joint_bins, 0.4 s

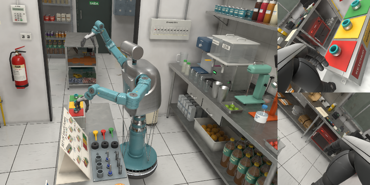R joints 148 70 -81 95 -84 110 -154, 403 -408 487, 0 0 -100, 100 0 0, 96, tips 15 -12 123, 21 106 124, 4 106 125. L joints 98 59 -85 103 86 -57 7, 553 235 179, 0 -1 -100, -79 62 -1, 41, tips 15 -19 124, 24 -75 125, 6 -75 125. Torso joints 264. Base. Camera 731 1739 1039, -34 -84 -42, -94 34 8

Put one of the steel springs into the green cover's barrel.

128 128 128 128 128 128 128 255 128 128 128 128 128 128 128 128 128 112 179 136 134 161 133 66 108 128 128 128 128 128 128 128 128 128 128 128 128 128
